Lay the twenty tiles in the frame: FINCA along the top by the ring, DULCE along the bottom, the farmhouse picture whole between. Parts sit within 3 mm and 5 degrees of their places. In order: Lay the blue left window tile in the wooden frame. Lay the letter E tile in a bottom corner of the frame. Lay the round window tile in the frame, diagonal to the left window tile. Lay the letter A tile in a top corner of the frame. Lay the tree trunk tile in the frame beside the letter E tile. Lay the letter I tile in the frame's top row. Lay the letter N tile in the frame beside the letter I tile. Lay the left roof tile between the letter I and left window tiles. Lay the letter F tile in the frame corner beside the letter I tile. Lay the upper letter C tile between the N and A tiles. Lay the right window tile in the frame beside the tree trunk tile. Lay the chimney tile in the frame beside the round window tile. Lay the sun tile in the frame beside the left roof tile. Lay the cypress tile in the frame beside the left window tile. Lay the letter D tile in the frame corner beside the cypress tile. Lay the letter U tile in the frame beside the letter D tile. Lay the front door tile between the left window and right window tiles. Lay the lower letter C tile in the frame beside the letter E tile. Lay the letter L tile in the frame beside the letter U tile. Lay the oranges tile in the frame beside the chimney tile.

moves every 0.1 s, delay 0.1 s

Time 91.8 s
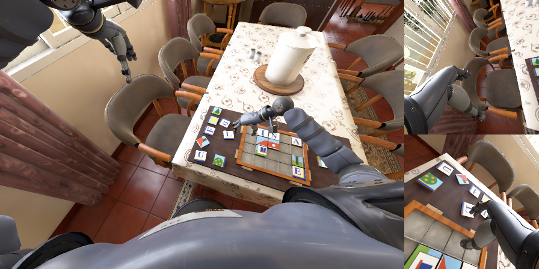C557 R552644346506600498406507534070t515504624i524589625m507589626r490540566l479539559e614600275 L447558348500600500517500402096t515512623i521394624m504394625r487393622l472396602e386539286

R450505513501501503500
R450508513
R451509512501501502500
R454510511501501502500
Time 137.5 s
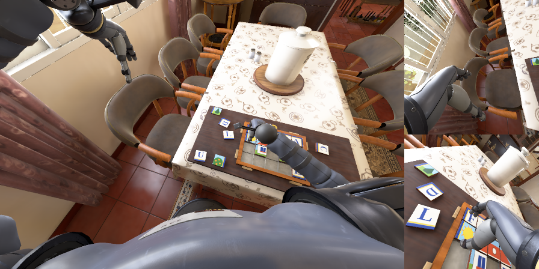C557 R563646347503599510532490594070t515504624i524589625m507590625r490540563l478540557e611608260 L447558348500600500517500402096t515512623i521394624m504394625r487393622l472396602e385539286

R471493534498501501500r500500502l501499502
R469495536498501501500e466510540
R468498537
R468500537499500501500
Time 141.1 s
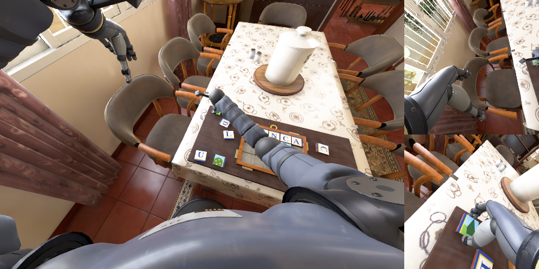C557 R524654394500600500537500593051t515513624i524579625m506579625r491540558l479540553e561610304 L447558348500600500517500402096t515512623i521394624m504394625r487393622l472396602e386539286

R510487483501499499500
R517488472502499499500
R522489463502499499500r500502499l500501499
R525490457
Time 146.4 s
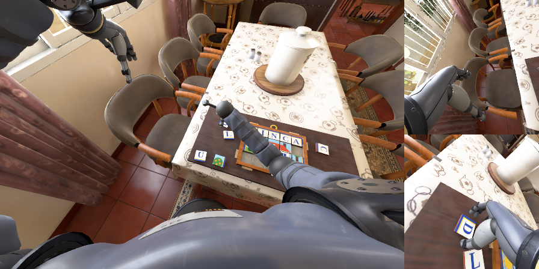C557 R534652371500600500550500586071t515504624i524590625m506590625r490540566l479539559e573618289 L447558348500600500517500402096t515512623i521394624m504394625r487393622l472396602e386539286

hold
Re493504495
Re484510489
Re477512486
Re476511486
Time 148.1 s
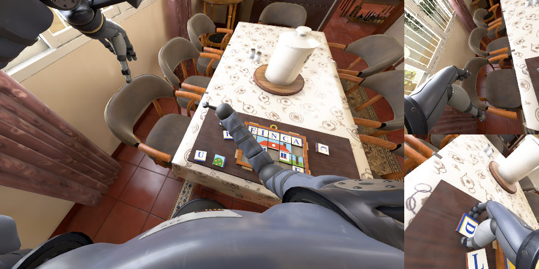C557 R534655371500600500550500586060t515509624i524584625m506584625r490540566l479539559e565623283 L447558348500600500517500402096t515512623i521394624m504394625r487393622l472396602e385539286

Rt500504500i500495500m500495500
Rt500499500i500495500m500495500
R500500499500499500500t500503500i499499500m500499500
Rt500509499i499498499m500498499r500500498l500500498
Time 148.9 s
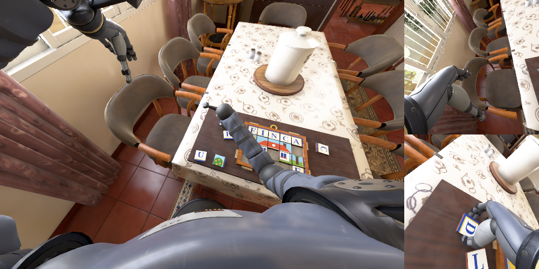C557 R534655371500600500549500587051t515513624i524579625m506579625r490540563l479539557e565623283 L447558348500600500517500402096t515512623i521394624m504394625r487393622l472396602e386539286

Rl500500498
R500499500r500500497l500500498
R500494500
R500489500t500510499m500495499r500501497l500501498
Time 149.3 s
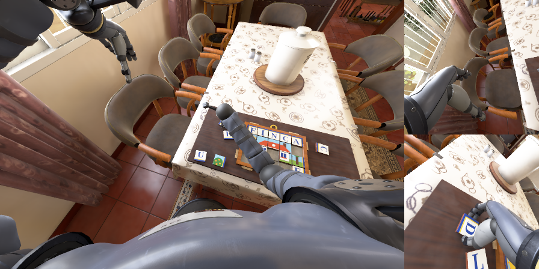C557 R534655371500600500549500587051t515512624i524578626m506578625r490540560l479540554e565623283 L447558348500600500517500402096t515512623i521394624m504394625r487393622l472396602e386539286

R501488496500495500500
R503491492500490500500
R506492486501485500500r499501498l500501498
R508492482501482500500
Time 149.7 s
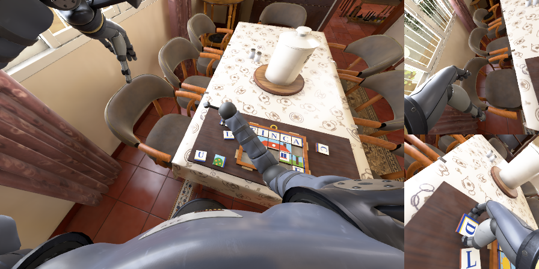C557 R535651369500600500541500591051t515512624i524578626m506579625r490541558l479541552e568623282 L447558348500600500517500402096t515512623i521394624m504394625r487393622l472396602e386539286

R509492479501481500500
R509493478501481500500t501510499r500502499
R509494477500480500500
R510494477500480500500
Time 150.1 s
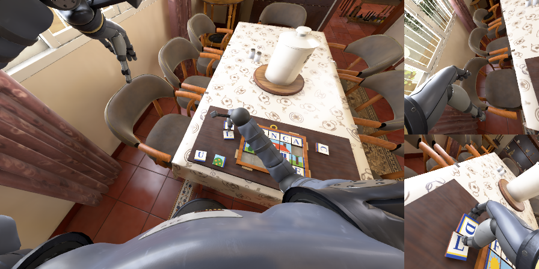C557 R539648360500600502514498599051t515513624i524578626m506579625r490542556l478541551e581623274 L447558348500600500517500402096t515512623i521394624m504394625r487393622l472396602e386539286

R510494477500480500500e538487483
R510495477500481500500e538484483
R510496477501481501500e537482483
R510497477501481501500
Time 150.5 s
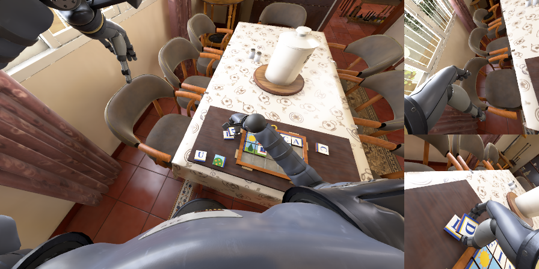C557 R543646350500600503484498599051t515513624i524578626m506578625r490543556l478541551e596618267 L447558348500600500517500402096t515512623i521394624m504394625r487393622l472396602e385539286

R510498477500480500500
R510498477500480500500
R509500477500481501500
R509500477501481501500
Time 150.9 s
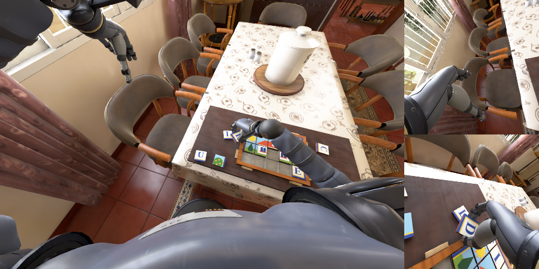C557 R547645340499600503456497590051t515513624i524578626m506578625r490543556l478541551e612608260 L447558348500600500517500402096t515512623i521394624m504394625r487393622l472396602e386539286

R510501477501480501500
R510502478500480501500
R510503478500481500500
R510503478500481500500
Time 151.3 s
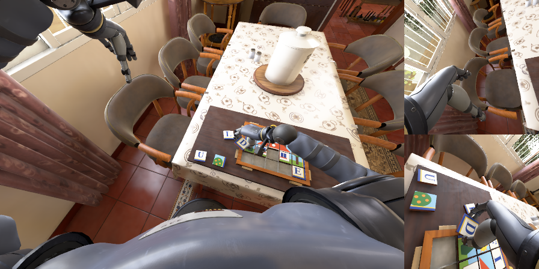C557 R551645331497600504432495573051t515513624i524578626m506578625r490543556l478541551e624593256 L447558348500600500517500402096t515512623i521394624m504394625r487393622l472396602e385539286

R510503477500481501500
R510504477500480501500
R509505479500480501500
R507505482500481501500
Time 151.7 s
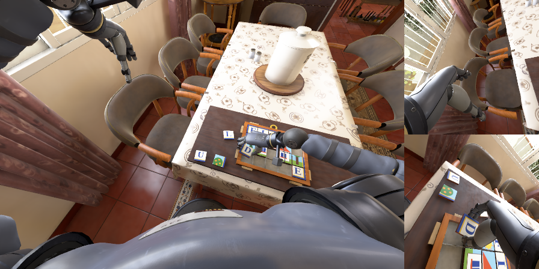C557 R555647321495600503414494551051t515513624i524578626m506578625r490543556l478541551e633575257 L447558348500600500517500402096t515512623i521394624m504394625r487393622l472396602e386539286

R505504487500485500500
R503503491500489500500
R502503495
R501503498
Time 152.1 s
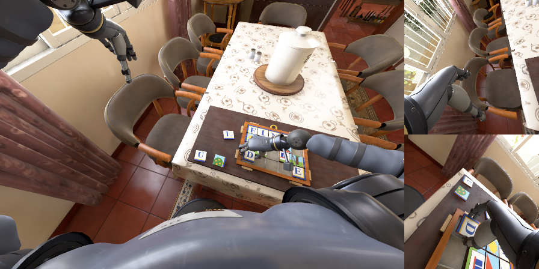C557 R557649316494600502406494533051t515513624i524578626m506578625r490543556l478541551e634567260 L447558348500600500517500402096t515512623i521394624m504394625r487393622l472396602e386539286

R500502499
R500501500
hold
hold
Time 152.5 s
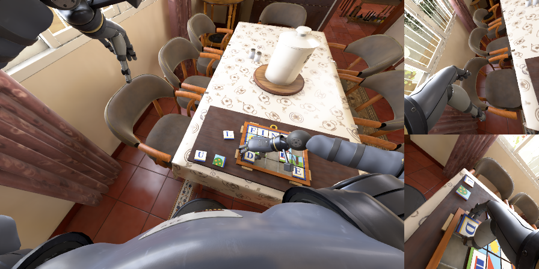C557 R557649315494600502406494533051t515513624i524578626m506578625r490543556l478541551e634568260 L447558348500600500517500402096t515512623i521394624m504394625r487393622l472396602e386539286

hold
R499503500
R498505500
R498506500
R499504500
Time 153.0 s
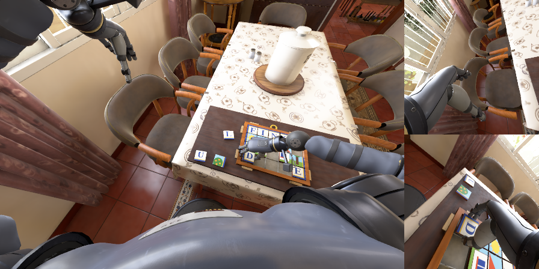C557 R557651315494600502406494533051t515513624i524578626m506578625r490543556l478541551e634570259 L447558348500600500517500402096t515512623i521394624m504394625r487393622l472396602e386539286

R500503500
hold
hold
hold
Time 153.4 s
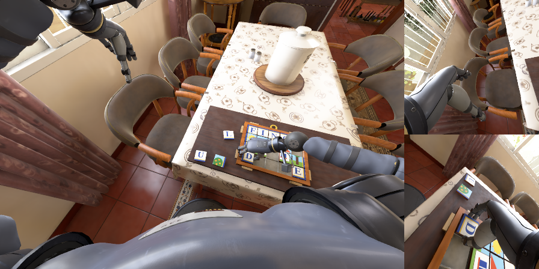C557 R556652316494600502406494533051t515512624i524578626m506579625r490543556l478541551e633572259 L447558348500600500517500402096t515512623i521394624m504394625r487393622l472396602e386539286

R500500499t501505500i500498500m500498500
R500501499t501500500i500499500m500499500
Rt500498500i500502500m500502500
R500500500t500497500i500503500m500503500
R500499500t500497500i500504500m500505500
R500496500t500493500i500509500m500510500r500499502l500499501
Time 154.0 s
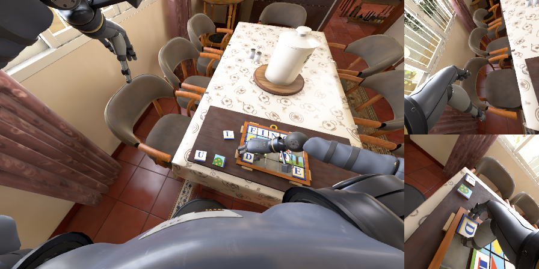C557 R556652316494600502406494533056t515510624i524581626m506580625r490543556l478541551e633572259 L447558348500600500517500402096t515512623i521394624m504394625r487393622l472396602e386539286

R500492500t500495500i500508500r500497503l500498505
R499488500r500499505l500499504
R492486500r500499503l500499503
R482487501500499499500r500501505l501499505
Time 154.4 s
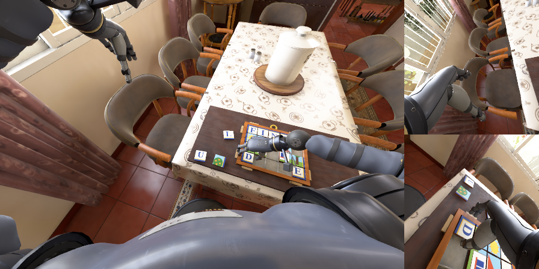C557 R556648315494600502406494533070t515505624i524589626m506589625r490541560l478540555e634568260 L447558348500600500517500402096t515512623i521394624m504394625r487393622l472396602e386539286

R470489502500497499500r500499505l501499504
R461490502499497499500r500499505l501500504
R454493502499497499500
R450496503500497499500
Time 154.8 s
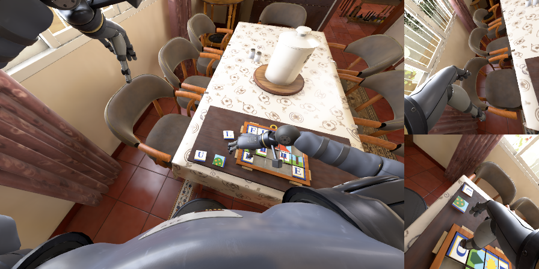C557 R542644316496600501405495530070t515504624i524589626m506590625r490540565l479539559e630580261 L447558348500600500517500402096t515512623i521394624m504394625r487393622l472396602e385539286

R449500503500496499500
R449503502500496499500
R449506502500497499500
R450508502500497499500
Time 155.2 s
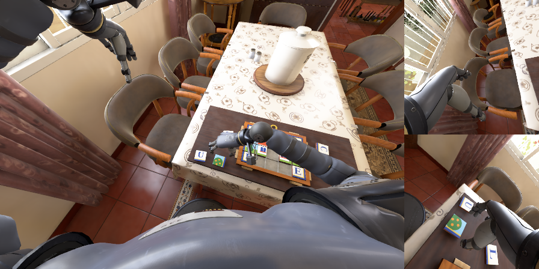C557 R521645317497600501403497524070t515504624i524589626m506590625r490540566l479539560e615602270 L447558348500600500517500402096t515512623i521394624m504394625r487393622l472396602e386539286

R454512502500496498500
R459513501
R470511501500498499500
R481508501500498500500
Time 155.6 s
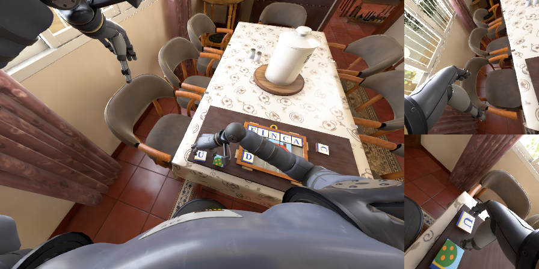C557 R502649318500600500402500520070t515504624i524589626m506590625r490540566l479539560e596614278 L447558348500600500517500402096t515512623i521394624m504394625r487393622l472396602e386539286

R492506500
R498503500
hold
hold
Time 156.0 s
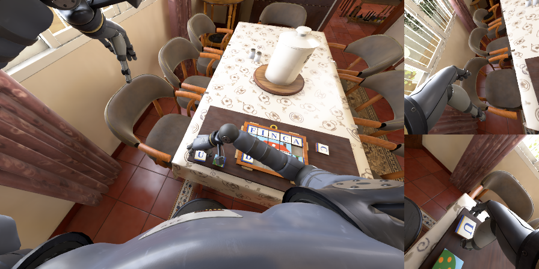C557 R499652319500600500402500519070t515504624i524589626m506590625r490540566l479539560e591616279 L447558348500600500517500402096t515512623i521394624m504394625r487393622l472396602e386539286

hold
Re493507492
Re484515481
Re477520475
Re473520473
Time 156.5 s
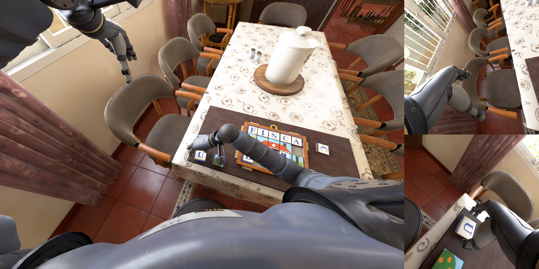C557 R499652319500600500402500519070t515504624i524589626m506590625r490540566l479539560e588619275 L447558348500600500517500402096t515512623i521394624m504394625r487393622l472396602e386539286

Re470518473
Re468516474
Re466514475
Re475509483
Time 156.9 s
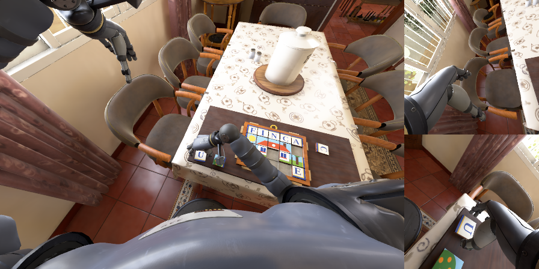C557 R499652319499600500402499519070t515504624i524589626m506590625r490540566l479539560e576627264 L447558348500600500517500402096t515512623i521394624m504394625r487393622l472396602e386539286

hold
R500500500
hold
hold
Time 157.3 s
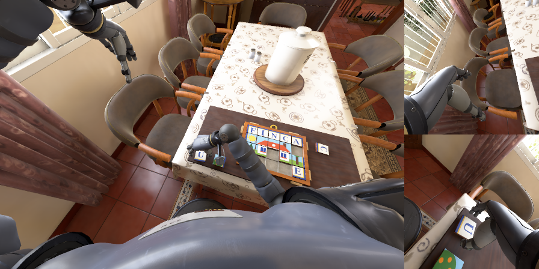C557 R499652319500600500402500519070t515504624i524589626m506590625r490540566l479539560e570629260 L447558348500600500517500402096t515512623i521394624m504394625r487393622l472396602e386539286

R500503500t500504500i499498500m500497500
R500507501t500506500i499496500m500495500
R501509501m500495500
R501508500t500505500i500496500m500495500
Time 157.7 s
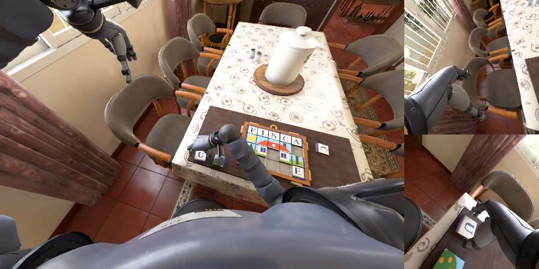C557 R499653319500600500402500519065t515507624i524587626m506587625r490540566l479539560e570629259 L447558348500600500517500402096t515512623i521394624m504394625r487393622l472396602e386539286

R500505500t500505500i500496500m500495500
Ri500496500m500495500
Rt499504500i500496500m500495500
Rt499499500i500495500m500498500
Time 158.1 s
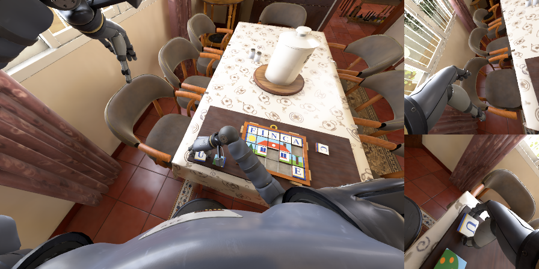C557 R499655319500600500402500519054t516513624i523582626m506581625r490540566l479539560e571629259 L447558348500600500517500402096t515512623i521394624m504394625r487393622l472396602e386539286

Ri500495500m500501500
Rt500501500i500500499m500499500
Rt501508500i500499500m500497500r500500499l500500499
Rt501512499i500498500m500494499r500500497l500500497
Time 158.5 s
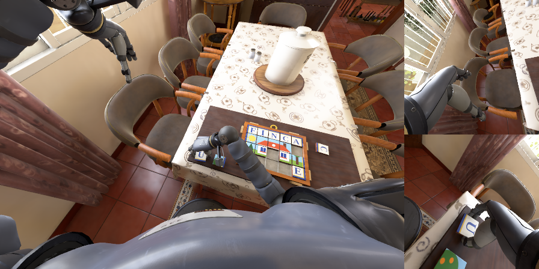C557 R499655319500600500402500519054t515511624i523579626m506581626r490540566l479539560e571629259 L447558348500600500517500402096t515512623i521394624m504394625r487393622l472396602e386539286

Rl501500497
Ri500495499m500494498r500500497
Ri500494499r500500497l501501498
Rl500500498
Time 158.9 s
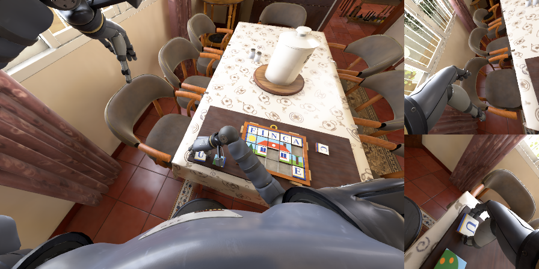C557 R499655319500600500402500519051t515514624i524580626m506580626r490540563l479539557e571629259 L447558348500600500517500402096t515512623i521394624m504394625r487393622l472396602e386539286

R500499499i499496500m500494499r500500497l500500498
R500494499r500500497l500500498
R502489500
R509487500500501500500t501510499r500501497l500501498
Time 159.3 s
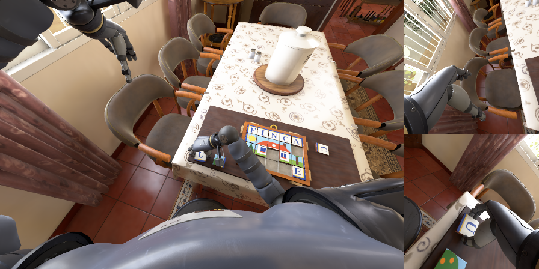C557 R499655319500600500402500519051t515513624i524579625m507579625r490540560l479540555e571629259 L447558348500600500517500402096t515512623i521394624m504394625r487393622l472396602e386539286

R519487498500502501500
R531488496500502502500e521496488
R542488495500502502500t500510499r499501499l500501499e528494483
R549490495500502502500e534491480
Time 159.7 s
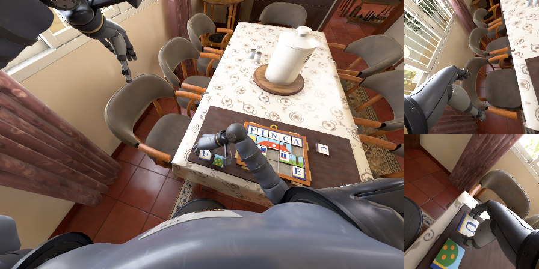C557 R506649318498600500402498521051t516513624i523580625m507579625r490541557l479541552e576628257 L447558348500600500517500402096t515512623i521394624m504394625r487393622l472396602e386539286

R552492494500503502500e536488478
R553494494500503501500r500502499l500501499e536485476
R553495494501503501500e533483474
R553497494501502502500e530482473
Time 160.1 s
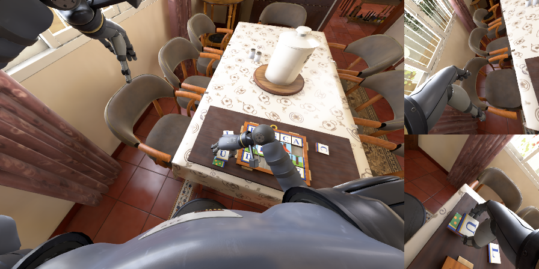C557 R528645315495600501403495525051t515513624i523580625m507579625r490542556l478542552e591623247 L447558348500600500517500402096t515512623i521394624m504394625r487393622l472396602e386539286

R553500494500502502500e525482473
R553503495500503502500e521482474
R552505495500503501500e517483475
R549506494500503501500e512486479
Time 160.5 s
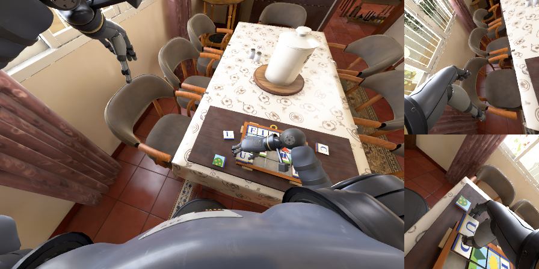C557 R551645313492600502404492528051t515513624i523580625m507579625r490543556l478542551e602616235 L447558348500600500517500402096t515512623i521394624m504394625r487393622l472396602e385539286

R543507495500502501500e507490482
R532507497501502501500e504493488
R520505498e502496493
R509504499
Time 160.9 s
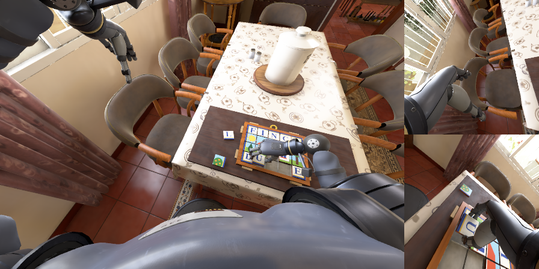C557 R569648311490599504406489532051t515513624i523579625m507579625r490543556l478542551e605611228 L447558348500600500517500402096t515512623i521394624m504394625r487393622l472396602e385539286

R502504500
hold
hold
hold
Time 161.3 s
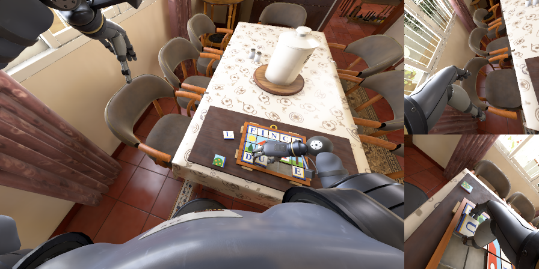C557 R571649311490599504406489532051t515513624i523579625m507579625r490543556l478542551e605611227 L447558348500600500517500402096t515512623i521394624m504394625r487393622l472396602e386539286

R500502499
R500505499
R500506499
R500505500
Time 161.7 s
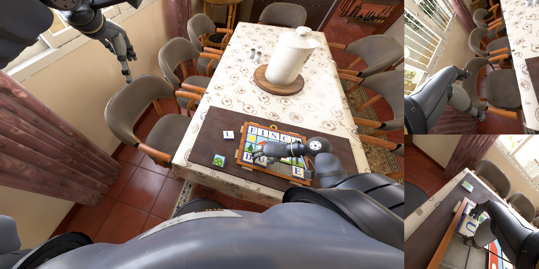C557 R571651310490599504406489532051t515513624i523579625m507579625r490543556l478542551e605611227 L447558348500600500517500402096t515512623i521394624m504394625r487393622l472396602e386539286

R500503500500499500500
hold
hold
Rt500508500i500497500m500496500
R500501500t500503500i500499500m500499500
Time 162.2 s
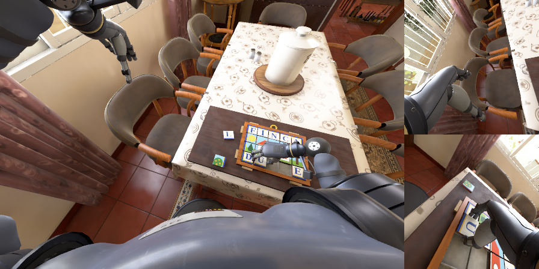C557 R571652310490599504406489531051t515513624i523579625m507579625r490543556l478542551e605611227 L447558348500600500517500402096t515512623i521394624m504394625r487393622l472396602e386539286

Rt500499500i500501500m500501500
Rt500498500i500502500m500502500
R500499499t500497500i500504500m500504500
R500496499t500496500i500505500m500505500
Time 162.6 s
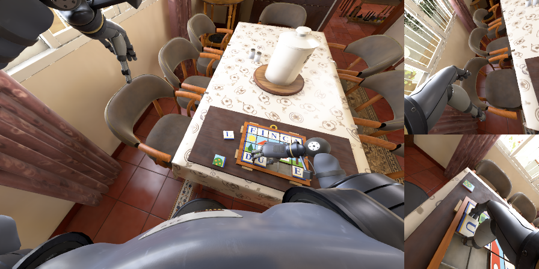C557 R571652311490599504406489531054t515512624i523581626m507580625r490543556l478542551e605611227 L447558348500600500517500402096t515512623i521394624m504394625r487393622l472396602e386539286

R500492500t500493500i500508500m500509500r500498504l501498503
R501489500500501500500r500499504l501497504
R507489497500505500500m500504500r500498507l500498504
R514491492499510500500r500500504
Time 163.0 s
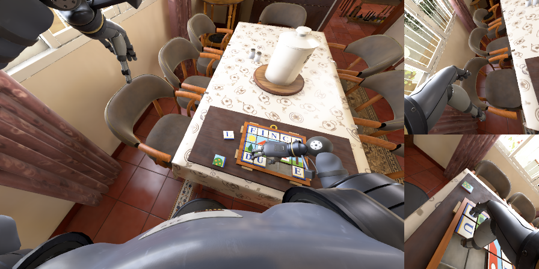C557 R571649310490599504406489532068t515506625i523588626m507588625r490542559l479540553e606610227 L447558348500600500517500402096t515512623i521394624m504394625r487393622l472396602e386539286

R523493487499515499500r500500504l500500502
R531494484500518499500r500500502
R537494481500519499500r500500502l501500502
R539495480499519498500r500500502
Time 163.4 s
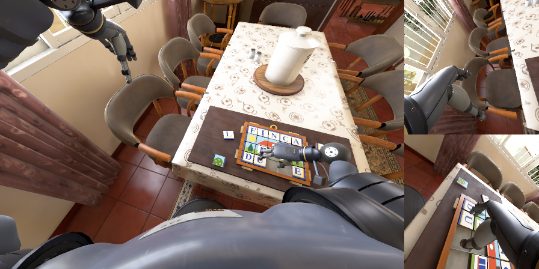C557 R580646306491600505414490550070t515504624i523589626m507589625r490541564l478540556e603608216 L447558348500600500517500402096t515512623i521394624m504394625r487393622l472396602e386539286

R540496479499519498500r500500502l500500502
R541497479499519499500r500499501l500500502
R541498479499519499500r500499501
R540499480498519499500e486497483
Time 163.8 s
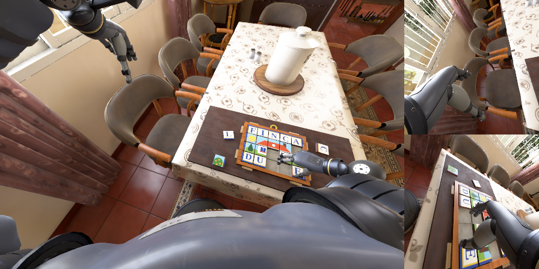C557 R598644297494600506431492572070t515504624i523589626m507589625r490541566l478540558e598604204 L447558348500600500517500402096t515512623i521394624m504394625r487393622l472396602e386539286

R540500480498519499500l501499501
R540501480498519499500
R540501479499519499500
R541502479499520499500
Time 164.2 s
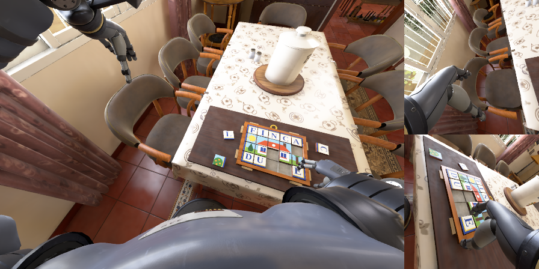C557 R615644288497600505455494589070t515504624i523589626m507589625r490540566l479539560e592602197 L447558348500600500517500402096t515512623i521394624m504394625r487393622l472396602e386539286

R541504479498520499500
R540505480498519499500
R540506480499519499500
R541506480499519499500
